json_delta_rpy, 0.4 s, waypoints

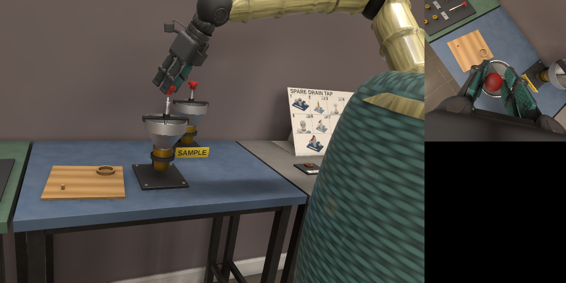R 696 29 1080, 47 18 -86, 35 -94 0, 34. Camera -60 537 1215, 70 -65 -30, -64 -75 13

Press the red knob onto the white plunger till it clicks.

{"arm": {"position": {"x": -9.3, "y": -23.1, "z": 2.8}, "rotation": {"roll": -0.3, "pitch": 0.5, "yaw": -0.6}, "grip": 0.00}}
